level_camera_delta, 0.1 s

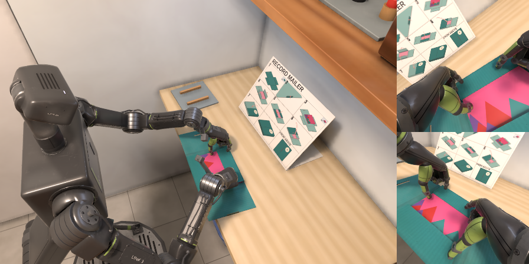R 82 1038 660, -18 93 33, 85 -2 53, 79, tips 16 -19 120, 17 107 123, 6 43 74, -10 40 66, -22 39 60. L 86 1034 802, 4 99 -15, -97 0 -24, 37, tips 15 -11 125, 15 -83 125, 6 -44 75, -10 -40 66, -22 -39 60. Base. Camera 1062, -1 75 66, 100 1 0

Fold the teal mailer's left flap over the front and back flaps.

R500500500500500500499t499501501i500500500m500500500r500500500l500500500 L500509501500500503502t501500500i500496500m500500500r500500500l500500500
